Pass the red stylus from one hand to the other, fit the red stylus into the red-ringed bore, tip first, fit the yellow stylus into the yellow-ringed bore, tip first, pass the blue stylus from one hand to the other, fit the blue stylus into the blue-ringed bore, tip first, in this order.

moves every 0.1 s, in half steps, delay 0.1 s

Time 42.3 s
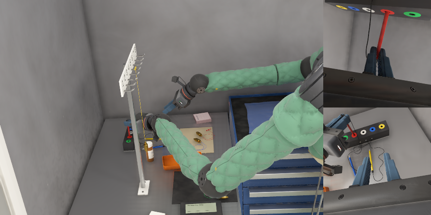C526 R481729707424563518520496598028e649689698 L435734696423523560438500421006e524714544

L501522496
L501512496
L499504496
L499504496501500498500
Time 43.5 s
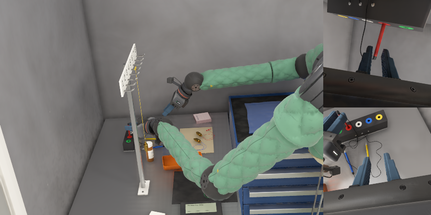C526 R480733709435575515519497598028e644686700 L438738694423523560438499421020e526716543

R497524495490500462500 L524414467491510518500e468498464
R484532477490500462500 L508396477484512527500e448478471
R469538456490500462500 L498394485484514529500e437466478
R466538451493500467500 L494404490484514527500e438462485
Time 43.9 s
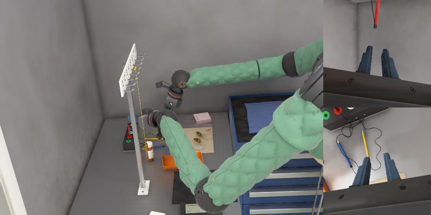C526 R478740706459591508518499598028e630683700 L443721688425518564434483427020e520718531

R474526460495500474500 L496424493488512520500e451464490
R488512476496500484500 L499454496495506511500
L503480497
L505492497499502502500
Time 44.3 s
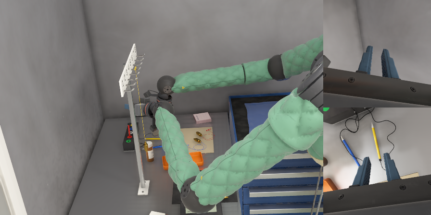C526 R473746700474597505519500598028e614683695 L442708687428514568432470433020e510712526

hold
L499496496
hold
hold
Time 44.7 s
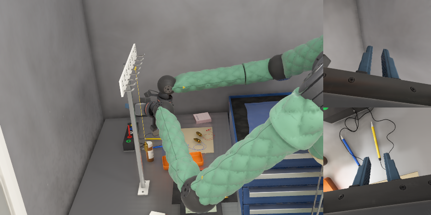C526 R473745700474597504518500598028e614683695 L442708687428514568432470434020e509712526

L499498496
R499496496 L499498496
hold
R501496498
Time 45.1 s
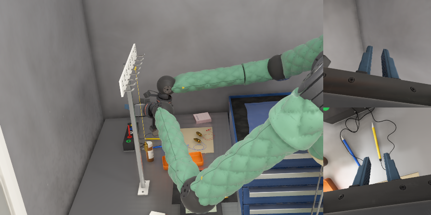C526 R472746699474597505518500598028e614683695 L442708687428514568432470434020e509712526

hold
hold
R501528496
R502558499
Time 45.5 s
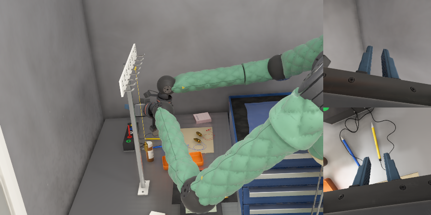C526 R472746700474596505518500598028e614683695 L442708687428514568432470434020e509712526

R505564497
R504552499
R502534499502500501500e477520477
R501520498
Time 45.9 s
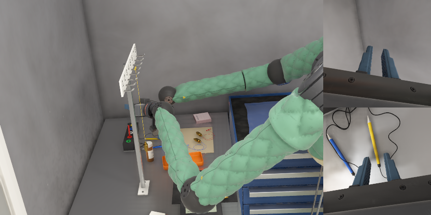C526 R473760700474597505518500598028e613686692 L442708687428514568432470434020e509712526

R501508496
hold
hold
R501498498500500500472
hold
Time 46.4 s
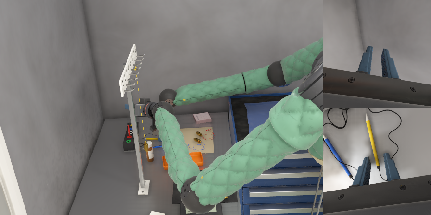C526 R473762700474597505518500598028e613688691 L442708687428514568432470434020e509712526

hold
hold
hold
hold
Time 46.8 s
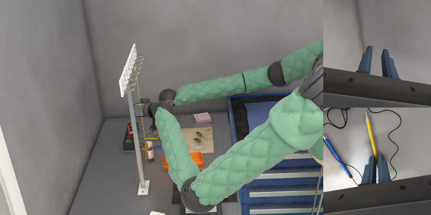C526 R473762700474597505518500598006e613688691 L442708687428514568432470434020e509712526

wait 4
L502496499
hold
L503496497
hold
hold
R501476498 L505500495496500507500
